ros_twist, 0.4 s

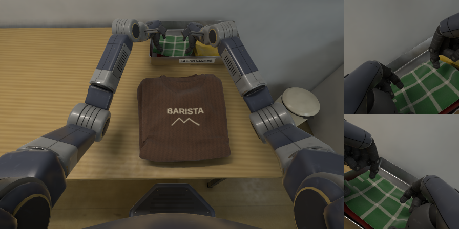R 725 -60 877, 23 30 -92, 94 16 29, 29, tips 15 16 124, 15 77 125, 6 44 74, -10 40 66, -21 39 59. L 736 42 878, 22 -31 -93, -94 19 -29, 29, tips 15 -16 125, 15 -78 126, 7 -43 74, -10 -40 65, -22 -40 59. Base. Head 0 60. Camera 101 0 1361, 49 0 -87, 0 -100 0

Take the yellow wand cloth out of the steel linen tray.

right_twist: {linear: {x: -0.003, y: -0.001, z: 0.007}, angular: {x: 0.00, y: 0.02, z: 0.00}}
right_gripper: {position: 0.030}
right_thumb: {thumb_x: 0.000, thumb_y: 0.000, thumb_z: 0.000}
right_index: {index_x: 0.000, index_y: 0.000, index_z: 0.000}
right_middle: {middle_x: 0.000, middle_y: 0.000, middle_z: 0.000}
right_ring: {ring_x: 0.000, ring_y: 0.000, ring_z: 0.000}
right_little: {little_x: 0.000, little_y: 0.000, little_z: 0.000}
left_twist: {linear: {x: -0.004, y: 0.000, z: 0.007}, angular: {x: 0.00, y: 0.02, z: 0.00}}
left_gripper: {position: 0.029}
left_thumb: {thumb_x: 0.000, thumb_y: 0.000, thumb_z: 0.000}
left_index: {index_x: 0.000, index_y: 0.000, index_z: 0.000}
left_middle: {middle_x: 0.000, middle_y: 0.000, middle_z: 0.000}
left_ring: {ring_x: 0.000, ring_y: 0.000, ring_z: 0.000}
left_little: {little_x: 0.000, little_y: 0.000, little_z: 0.000}
cmd_vel: {linear: {x: 0.000, y: 0.000}, angular: {z: 0.000}}
head: {pan: 0.00, tilt: 0.00}
